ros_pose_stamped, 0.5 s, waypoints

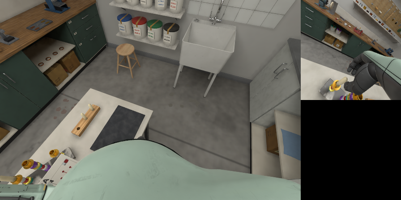R 349 576 248, 0 0 -100, 84 55 0, 34, tips 19 30 149, 31 82 150, 9 82 150, -13 48 79. Base. Camera 97 -23 878, 53 -18 -83, -32 -95 0
pose: {position: {x: 0.3488, y: 0.5757, z: 0.2477}, orientation: {x: 0.476, y: 0.879, z: 0.003, w: 0.000}}
gripper: {position: 0.0335}
thumb: {thumb_x: 0.0195, thumb_y: 0.0298, thumb_z: 0.1491}
index: {index_x: 0.0310, index_y: 0.0825, index_z: 0.1499}
middle: {middle_x: 0.0086, middle_y: 0.0823, middle_z: 0.1500}
ring: {ring_x: -0.0133, ring_y: 0.0484, ring_z: 0.0793}
base: {forward: 0.0000, left: 0.0000, turn_left: 0.000}

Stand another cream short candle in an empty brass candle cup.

pose: {position: {x: 0.3879, y: 0.5333, z: 0.2556}, orientation: {x: 0.432, y: 0.902, z: 0.000, w: 0.001}}
thumb: {thumb_x: 0.0196, thumb_y: 0.0295, thumb_z: 0.1491}
index: {index_x: 0.0309, index_y: 0.0822, index_z: 0.1498}
middle: {middle_x: 0.0085, middle_y: 0.0820, middle_z: 0.1500}
ring: {ring_x: -0.0133, ring_y: 0.0489, ring_z: 0.0793}
base: {forward: 0.0003, left: -0.0001, turn_left: 0.000}
